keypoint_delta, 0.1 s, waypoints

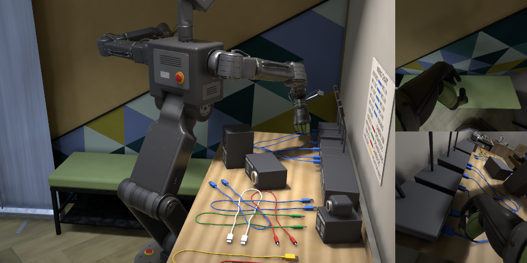R 522 767 1995, 30 95 -11, -28 -2 -96, 0, tips 14 44 104, 19 57 107, 7 45 62, -10 43 56, -22 42 50. L -71 502 2418, 54 83 -10, 17 -22 -96, 9, tips 18 -30 107, 18 -64 108, 7 -44 74, -10 -40 66, -21 -39 60. Base. Camera 794, 0 35 94, 100 0 0

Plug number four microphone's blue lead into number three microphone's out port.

R518499494504498500504498500t509525478i507469475m500500500r500500500l501499501 L502500501501499494499501503t500500500i500500500m500500500r500500499l500500500 B500500500
